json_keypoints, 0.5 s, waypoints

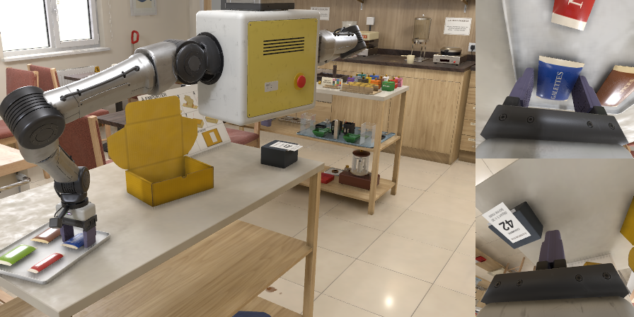R 292 -341 201, 0 1 -100, 3 100 1, 0. L 241 451 19, 0 0 -100, 91 42 0, 63. Base. Camera -955 973 665, 69 -65 -32, -68 -73 0
{"right": {"points": [292.3, -341.9, 320.7, 292.1, -350.8, 200.7, 292.6, -330.8, 200.8]}, "left": {"points": [240.8, 450.5, 139.3, 279.2, 467.9, 19.5, 203.4, 433.3, 19.1]}, "base": [0.0, 0.0, 0.000]}

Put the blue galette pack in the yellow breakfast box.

{"left": {"points": [240.8, 450.5, 139.3, 276.5, 466.6, 19.5, 206.2, 434.5, 19.1]}}
